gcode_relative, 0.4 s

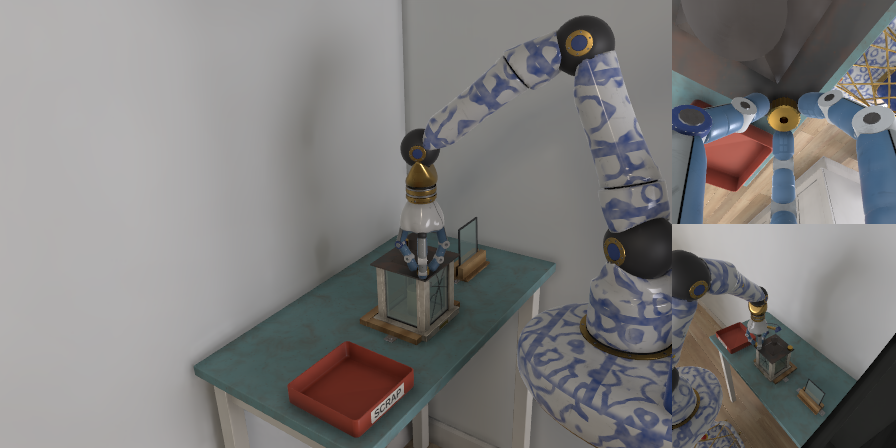R 450 46 170, -1 1 -100, -100 -4 1, 27, tips 0 -21 147, 19 10 147, -19 10 147. Base. Camera -167 1001 773, 61 -69 -40, -77 -64 -7

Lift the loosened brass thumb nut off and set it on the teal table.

G91 G1 X0.3 Y-0.1 Z5.6 A-0.1 B0.0 C-33.2 S30.9
